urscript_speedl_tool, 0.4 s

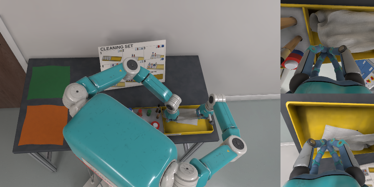R 466 1293 574, -14 99 -1, -76 -10 64, 3, tips 0 -11 122, 7 0 120, 0 5 119, -8 0 121. L 286 1295 554, 14 99 -1, 63 -8 77, 0, tips 0 6 118, 8 0 120, 0 -8 120, -5 0 118. Base. Camera 2167, 7 87 48, 100 -8 0

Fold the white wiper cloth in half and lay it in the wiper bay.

speedl(in_tool([-0.004, 0.014, -0.071, 0.00, 0.00, 0.00]), a=5) # right
rq_move(255) # right
set_thumb([0.000, 0.000, 0.000]) # right
set_index([0.000, 0.000, 0.000]) # right
set_middle([0.000, 0.000, 0.000]) # right
set_ring([0.000, 0.000, 0.000]) # right
speedl(in_tool([0.001, 0.018, -0.072, 0.04, -0.04, -0.01]), a=5) # left
rq_move(255) # left
set_thumb([0.000, -0.003, -0.001]) # left
set_index([0.000, 0.000, 0.000]) # left
set_middle([0.000, 0.000, 0.000]) # left
set_ring([0.000, 0.000, 0.000]) # left
set_base([0.000, 0.000, 0.000])
